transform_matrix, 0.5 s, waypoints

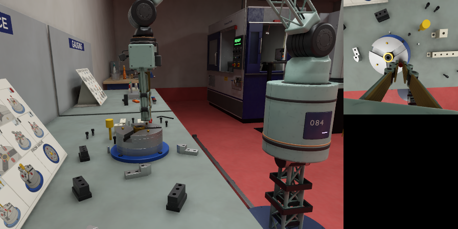R 146 -723 125, 0 0 -100, -98 19 0, 15. Camera 977 -755 307, -96 15 -22, 15 99 -1
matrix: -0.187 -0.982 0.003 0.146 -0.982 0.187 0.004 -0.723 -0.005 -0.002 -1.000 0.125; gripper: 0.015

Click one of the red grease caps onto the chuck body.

matrix: -0.187 -0.982 0.003 0.146 -0.982 0.187 0.003 -0.723 -0.004 -0.003 -1.000 0.105; gripper: 0.008
